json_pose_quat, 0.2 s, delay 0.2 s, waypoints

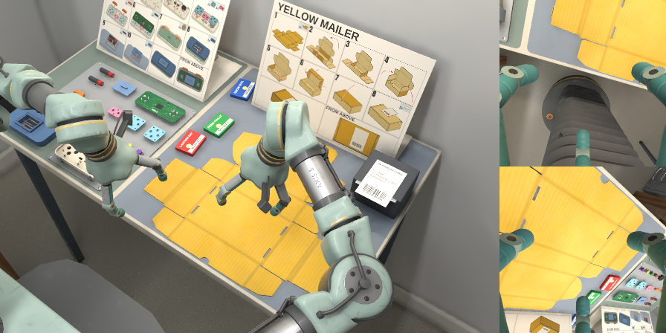R 529 -69 175, -5 31 -95, -5 95 31, 105, tips 0 -64 146, 51 30 147, -51 30 147. L 401 132 185, 24 0 -97, 71 -68 18, 105, tips 0 64 147, 51 -30 147, -51 -30 147. Base. Camera 24 -425 1015, 52 36 -78, 57 -82 0
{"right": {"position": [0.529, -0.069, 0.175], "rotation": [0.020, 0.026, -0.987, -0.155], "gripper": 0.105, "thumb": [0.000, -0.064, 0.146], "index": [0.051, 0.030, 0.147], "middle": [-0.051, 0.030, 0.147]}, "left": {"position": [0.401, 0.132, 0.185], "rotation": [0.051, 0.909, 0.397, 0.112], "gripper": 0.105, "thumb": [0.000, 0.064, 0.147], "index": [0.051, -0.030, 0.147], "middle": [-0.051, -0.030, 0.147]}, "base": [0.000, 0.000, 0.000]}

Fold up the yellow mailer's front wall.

{"right": {"position": [0.571, -0.048, 0.121], "rotation": [0.006, 0.011, -0.975, -0.222], "gripper": 0.087, "thumb": [0.000, -0.057, 0.146], "index": [0.041, 0.024, 0.147], "middle": [-0.041, 0.024, 0.147]}, "left": {"position": [0.410, 0.079, 0.151], "rotation": [0.134, 0.813, 0.556, 0.107], "gripper": 0.088, "thumb": [0.000, 0.057, 0.147], "index": [0.041, -0.024, 0.147], "middle": [-0.041, -0.024, 0.147]}}
